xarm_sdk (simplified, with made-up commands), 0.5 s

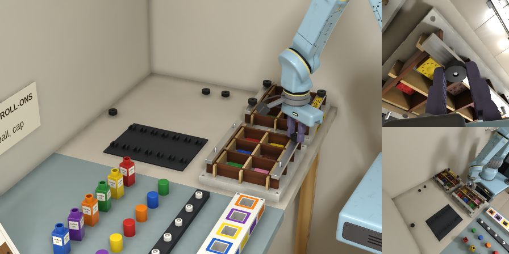R 372 40 79, 0 0 -100, -92 39 0, 23. Camera -123 1366 855, 45 -75 -48, -86 -52 1
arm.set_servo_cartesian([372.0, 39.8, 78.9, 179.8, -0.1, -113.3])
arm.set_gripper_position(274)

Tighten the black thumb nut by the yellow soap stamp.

arm.set_servo_cartesian([371.4, 38.6, 76.8, 180.0, 0.0, -124.5])
arm.set_gripper_position(0)
